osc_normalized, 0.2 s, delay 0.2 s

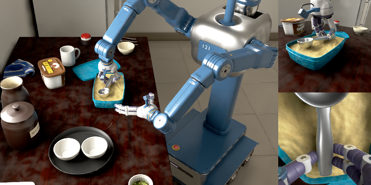R 528 -355 62, -26 -16 -95, 51 -86 0, 19, tips 0 -18 145, 12 18 146, -12 18 146. L 594 -136 92, -26 -95 -16, -96 26 0, 126, tips 0 92 134, 12 -90 135, -12 -90 136. Camera 1458 616 1020, -61 -51 -61, -66 75 3

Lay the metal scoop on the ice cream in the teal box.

[0.000, 0.000, 0.000, 0.000, 0.000, 0.000, 0.40, 0.000, -0.067, 0.001, 0.000, 0.055, 0.002, 0.000, 0.066, 0.001, 0.000, 0.000, 0.000, 0.000, 0.000, 0.000, -1.00, 0.000, 0.000, 0.000, 0.000, 0.000, 0.000, 0.000, 0.000, 0.000]
